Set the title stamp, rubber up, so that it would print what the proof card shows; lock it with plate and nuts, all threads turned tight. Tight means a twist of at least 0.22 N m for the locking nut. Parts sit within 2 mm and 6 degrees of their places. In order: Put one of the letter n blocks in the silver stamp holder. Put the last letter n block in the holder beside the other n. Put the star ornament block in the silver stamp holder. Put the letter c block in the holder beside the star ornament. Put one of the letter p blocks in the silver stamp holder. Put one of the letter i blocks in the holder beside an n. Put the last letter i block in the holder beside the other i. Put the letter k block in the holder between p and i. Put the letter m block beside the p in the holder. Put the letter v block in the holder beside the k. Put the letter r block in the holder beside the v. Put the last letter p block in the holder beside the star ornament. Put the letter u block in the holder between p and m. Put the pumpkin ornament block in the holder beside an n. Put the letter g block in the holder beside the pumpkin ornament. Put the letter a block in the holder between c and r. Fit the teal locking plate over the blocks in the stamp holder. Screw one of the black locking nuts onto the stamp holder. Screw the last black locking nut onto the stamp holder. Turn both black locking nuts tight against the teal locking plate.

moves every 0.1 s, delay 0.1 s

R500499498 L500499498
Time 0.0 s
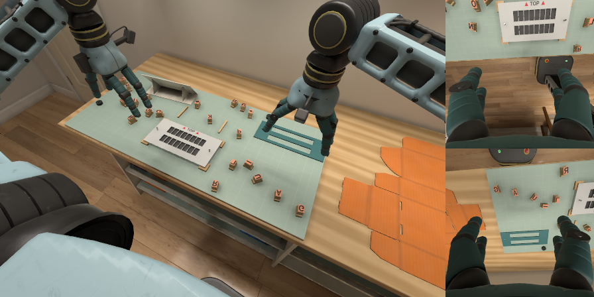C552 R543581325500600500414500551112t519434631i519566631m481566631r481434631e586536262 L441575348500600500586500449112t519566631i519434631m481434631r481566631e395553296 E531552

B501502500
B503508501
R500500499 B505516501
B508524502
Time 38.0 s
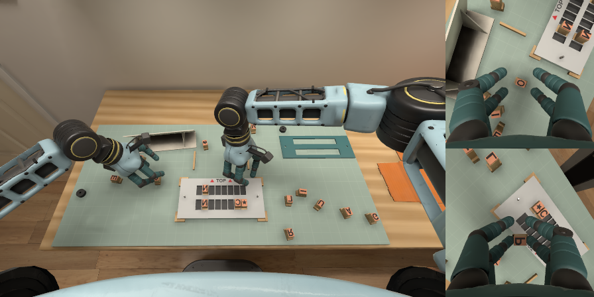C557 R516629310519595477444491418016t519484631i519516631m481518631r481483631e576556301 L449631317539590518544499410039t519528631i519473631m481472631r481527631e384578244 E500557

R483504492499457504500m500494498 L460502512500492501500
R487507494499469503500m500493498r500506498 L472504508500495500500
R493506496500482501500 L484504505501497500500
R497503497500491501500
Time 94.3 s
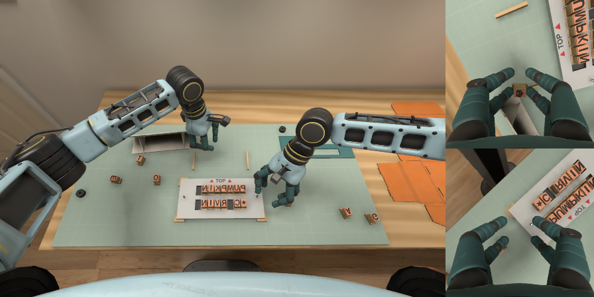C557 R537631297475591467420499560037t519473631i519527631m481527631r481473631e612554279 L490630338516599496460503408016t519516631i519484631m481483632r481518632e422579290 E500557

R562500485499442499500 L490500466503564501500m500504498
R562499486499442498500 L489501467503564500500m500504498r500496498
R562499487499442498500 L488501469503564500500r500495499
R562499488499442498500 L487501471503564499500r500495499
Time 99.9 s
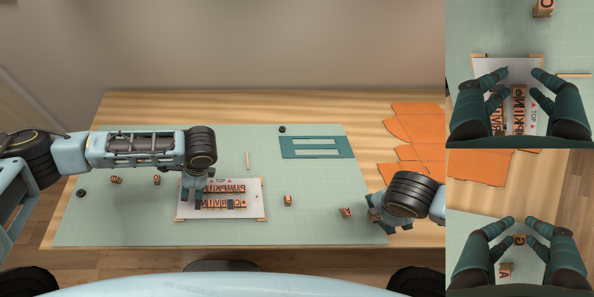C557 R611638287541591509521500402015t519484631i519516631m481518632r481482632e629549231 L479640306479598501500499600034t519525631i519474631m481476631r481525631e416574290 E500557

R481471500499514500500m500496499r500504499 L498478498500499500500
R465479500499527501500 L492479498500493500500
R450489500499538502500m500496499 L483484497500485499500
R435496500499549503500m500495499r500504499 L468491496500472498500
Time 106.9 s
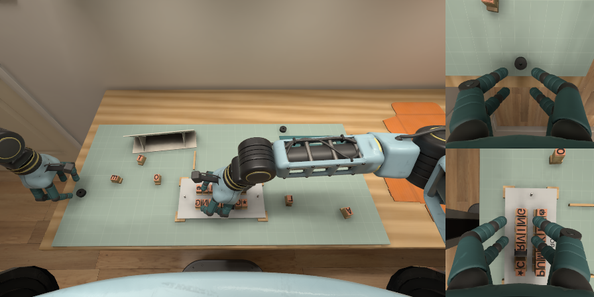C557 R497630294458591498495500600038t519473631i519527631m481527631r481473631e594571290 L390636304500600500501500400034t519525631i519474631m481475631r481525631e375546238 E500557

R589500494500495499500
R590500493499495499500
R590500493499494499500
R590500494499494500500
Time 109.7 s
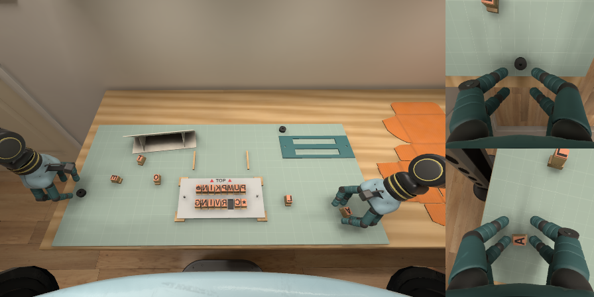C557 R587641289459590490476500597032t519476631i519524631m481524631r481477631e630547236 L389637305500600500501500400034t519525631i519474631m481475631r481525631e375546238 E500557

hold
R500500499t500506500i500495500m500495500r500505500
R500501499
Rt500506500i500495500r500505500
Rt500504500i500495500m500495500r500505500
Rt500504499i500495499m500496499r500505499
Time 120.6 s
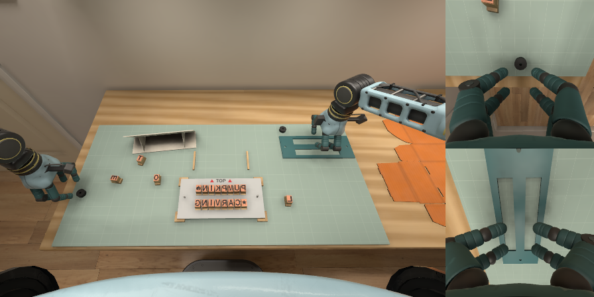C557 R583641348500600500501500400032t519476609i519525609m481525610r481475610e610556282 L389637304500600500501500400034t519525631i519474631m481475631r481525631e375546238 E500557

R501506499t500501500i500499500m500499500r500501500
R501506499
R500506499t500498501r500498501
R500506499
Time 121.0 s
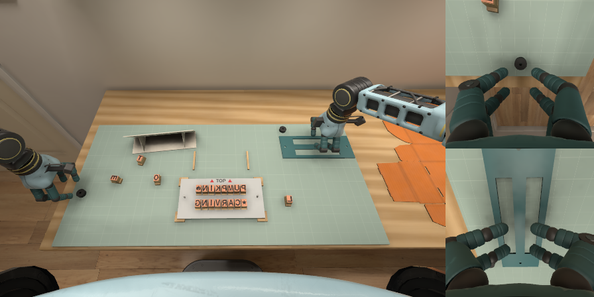C557 R583643348500600500501500400028t519478609i519522608m481522609r481478609e609557282 L389637304500600500501500400034t519525631i519474631m481475631r481525631e375546238 E500557

R500506499
R500505499
R500505499
R501505499
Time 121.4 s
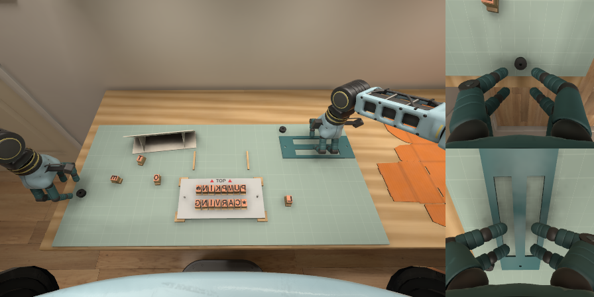C557 R583645348500600500501500400030t519477609i519522609m481523609r481477609e609558282 L389637304500600500501500400034t519525631i519474631m481475631r481525631e375546238 E500557

R501505499
R501505499
R500507499
R500510499
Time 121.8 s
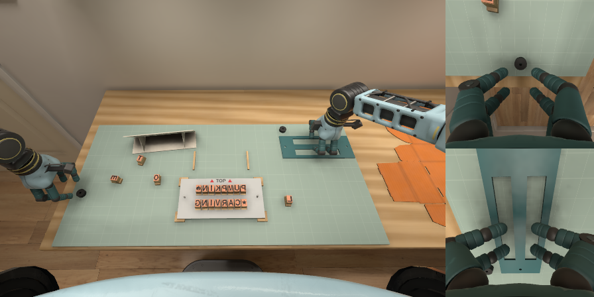C557 R583647348500600500501500400030t519477609i519522609m481523609r481477609e608559283 L389637304500600500501500400034t519525631i519474631m481475631r481525631e375546238 E500557

R500511499
R500511499
R500510499
R500507499
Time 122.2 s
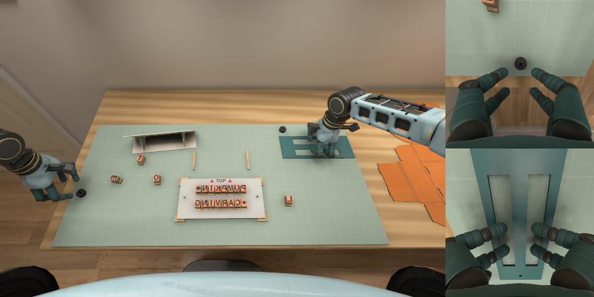C557 R583651348500600500501500400030t519477609i519522609m481523609r481477609e607561283 L389637304500600500501500400034t519525631i519474631m481475631r481525631e375546238 E500557

R501504499
hold
hold
Rt500505500i500495500m500495500r500505500
hold
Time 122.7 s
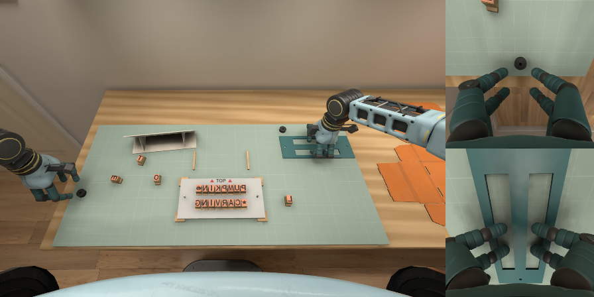C557 R583652348500600500501500400030t519477609i519522609m481523609r481477609e607562284 L389637304500600500501500400034t519525631i519474631m481475631r481525631e375546238 E500557

Rt500505500r500505500
Rt500505500i500495500m500495500r500505500
Rt500505500i500495500m500495500r500505500
Rt500505500m500495500r500505500
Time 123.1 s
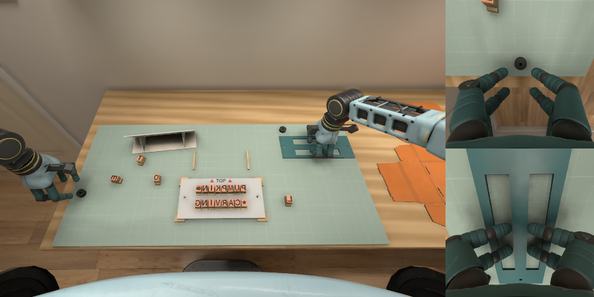C557 R583652348500600500501500400017t519483609i519517609m481517609r481483609e607562284 L389637304500600500501500400034t519525631i519474631m481475631r481525631e375546238 E500557

Rt500505500i500495500m500495500r500505500
Rt500501500i500499500m500499500r500501500
Rt500501499i500497498m500498498r500502498
Rt500501498i500496497m500497497r500503497
R500500499
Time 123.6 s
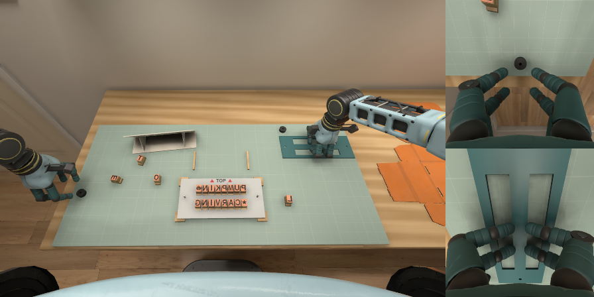C557 R583652348500600500501500400012t519486609i519514609m481514609r481486609e607562284 L389637305500600500501500400034t519525631i519474631m481475631r481525631e375546238 E500557

Rt500502499m500497499r500503499
R500501499i500497499
Rr500503499
R501501499
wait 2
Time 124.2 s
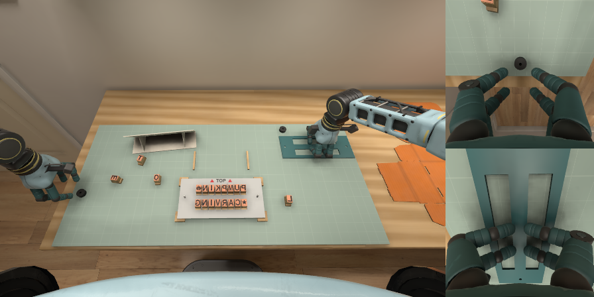C557 R583652348500600500501500400010t519487608i519513608m481513608r481487608e607562284 L389637305500600500501500400034t519525631i519474631m481475631r481525631e375546238 E500557

R501498499
R501495499
R501492499
R500487499
R500481499m500497498
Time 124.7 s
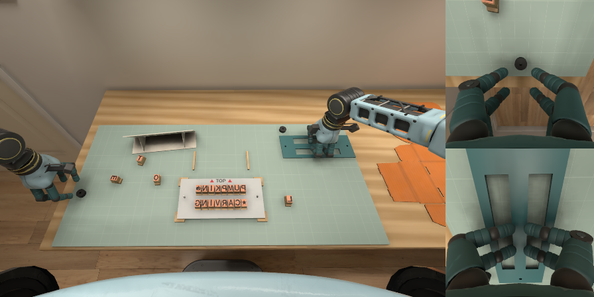C557 R583650348500600500501500400010t519487608i519513608m481513608r481487608e607561283 L389637304500600500501500400034t519525631i519474631m481475631r481525631e375546238 E500557

R500475499
R501470499
R500469499
R494477495
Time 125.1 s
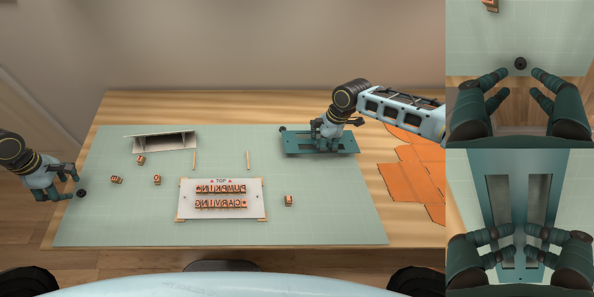C557 R583644348500600500501500400010t519487608i519513608m481513608r481487608e609558282 L389637304500600500501500400034t519525631i519474631m481475631r481525631e375546238 E500557

R487487491
R475495484
R464498477
R453499471e497498504
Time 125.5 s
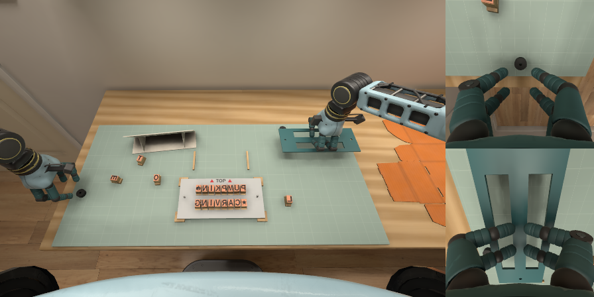C557 R578638345500600500501500400010t519487608i519513608m481513608r481487608e611556281 L389637304500600500501500400034t519525631i519474631m481475631r481525631e375546238 E500557

R446499466
R442499464
R440500463
R440500463499499501500
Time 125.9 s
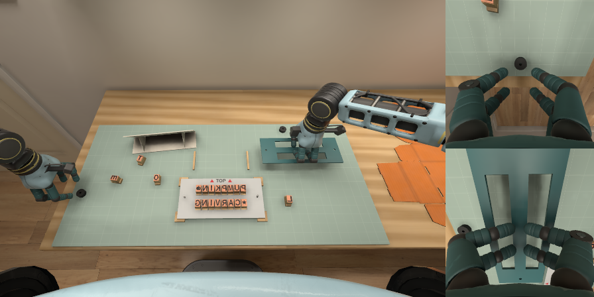C557 R560638334501600501501501400010t519487608i519513608m481513608r481487608e610556282 L389637304500600500501500400034t519525631i519474631m481475631r481525631e375546238 E500557

R440499463
R441499463e476505519
R441499463
R441500463
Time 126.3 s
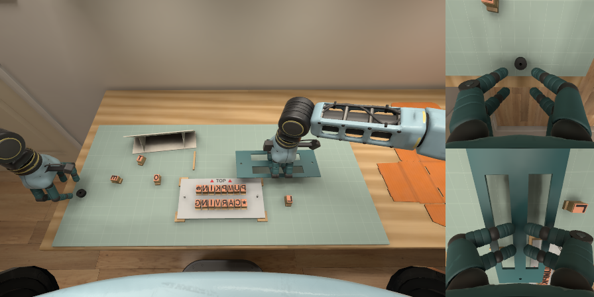C557 R543638323500600500501500400010t519487608i519513608m481513608r481487608e605558286 L389637304500600500501500400034t519525631i519474631m481475631r481525631e375546238 E500557

R440499462
R441499462
R441499463
R445499466
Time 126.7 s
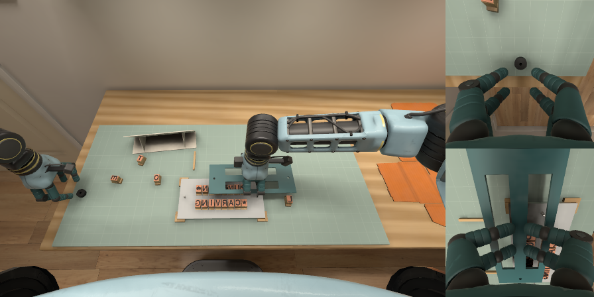C557 R520638310501600500501500400010t519487608i519513608m481513608r481487608e594561293 L389637304500600500501500400034t519525631i519474631m481475631r481525631e375546238 E500557

R451500469
R462504475
R473508482e473508505
R485511489e482505503
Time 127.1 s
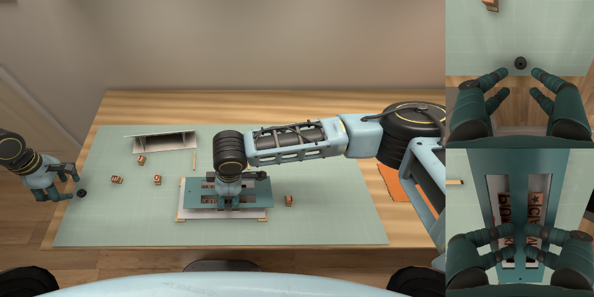C557 R504639300500600500501500400010t519487608i519513608m481513608r481487608e580565298 L389637304500600500501500400034t519525631i519474631m481475631r481525631e375546238 E500557

R494512494e491504501
R499510498e496505499
R500508499
R501505499
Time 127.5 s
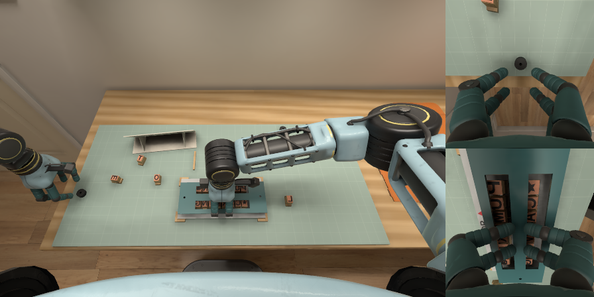C557 R502643298500600500501500400010t519487608i519513608m481513608r481487608e575567298 L389637304500600500501500400034t519525631i519474631m481475631r481525631e375546238 E500557

R501503499
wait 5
R501500499i500498499
Rt500501500i500499500m500499500r500501500
Rt500499500i500501500m500501500r500499500
Rt500496500i500504500m500504500r500496500
Rt500494500i500506500m500506500r500494500
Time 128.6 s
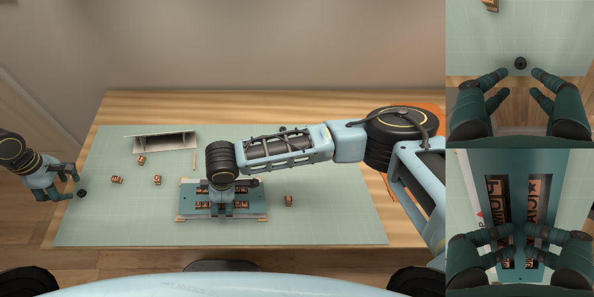C557 R502644298500600500501500400010t519487608i519513608m481513608r481487608e575568298 L389637305500600500501500400034t519525631i519474631m481475631r481525631e375546238 E500557

Rt500491500i500509500m500509500r500491500
Rm500507501
Rr500495501
Rt500499501i500502501
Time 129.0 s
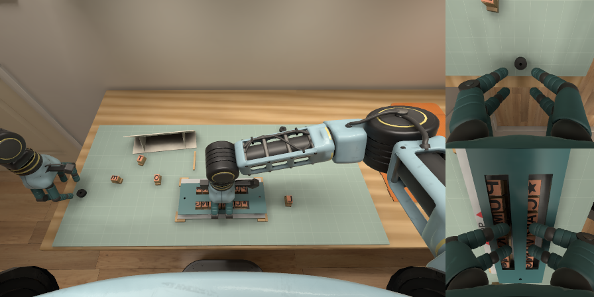C557 R502644298500600500501500400024t519480608i519519609m481520608r481480608e575568298 L389637304500600500501500400034t519525631i519474631m481475631r481525631e375546238 E500557

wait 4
R501499499
R501498499
R501497499
R501496499
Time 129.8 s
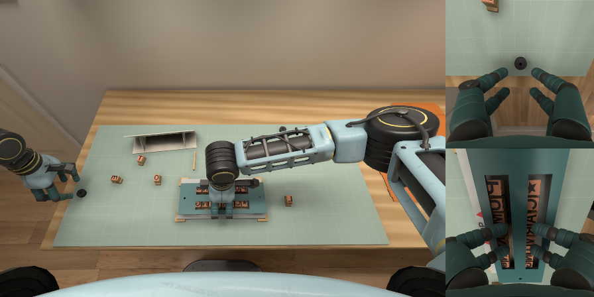C557 R502644298500600500502500400029t519477609i519523609m481523609r481477609e575568298 L389637304500600500501500400034t519525631i519474631m481475631r481525631e375546238 E500557

R501492499
R501489499
R501484499
R501482499
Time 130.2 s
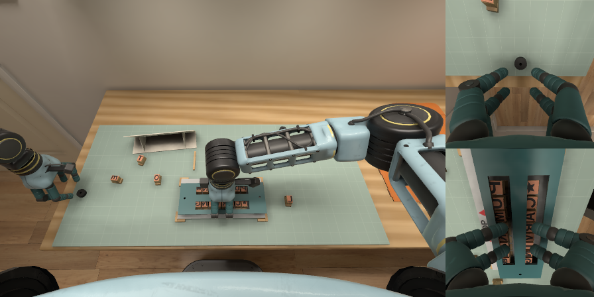C557 R502641298500600500501500400029t519477609i519523609m481523609r481477609e576567298 L389637304500600500501500400034t519525631i519474631m481475631r481525631e375546238 E500557

R500482499
R501485499
R501491499
hold
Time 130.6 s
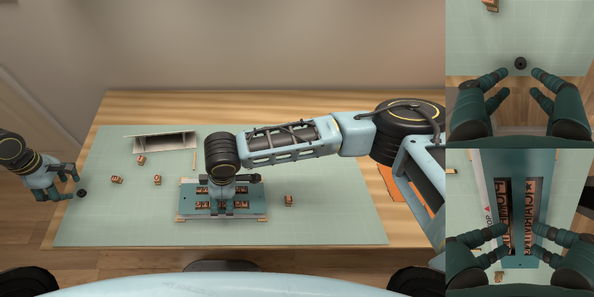C557 R502636298500600500502500400029t519477609i519523609m481523609r481477609e577565299 L389637304500600500501500400034t519525631i519474631m481475631r481525631e375546238 E500557

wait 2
Rt500499500i500501500
Rt500495507i500505507m500506507r500495507
Rt500482517i500519518m500519518r500481518
Rt500469520i500533521m500534521r500466521
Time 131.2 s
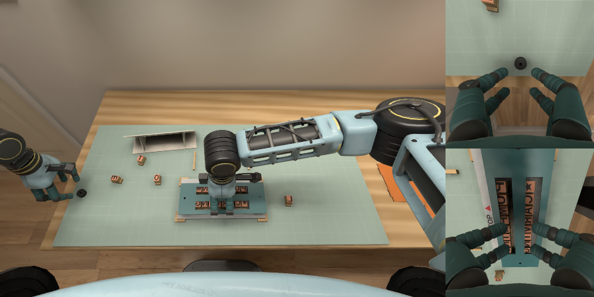C557 R502635298500600500502500400032t519476611i519524611m481524610r481476611e577564299 L389637304500600500501500400034t519525631i519474631m481475631r481525631e375546238 E500557

Rt500465515i500534516m500534516r500466516
Rt500477506i500528506m500528506r500472506
R501499499m500515501
Rt500495499
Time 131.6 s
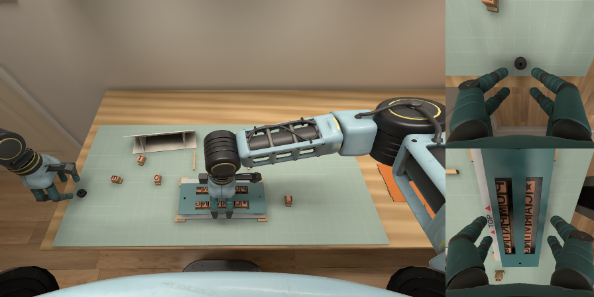C557 R502635298500600500502500400097t519442632i519555632m481556631r481444631e577564299 L389637304500600500501500400034t519525631i519474631m481475631r481525631e375546238 E500557

hold
R501500499t500503500i500495500m500495500r500505500
R502504500t500505500m500495500
R504509500m500495500
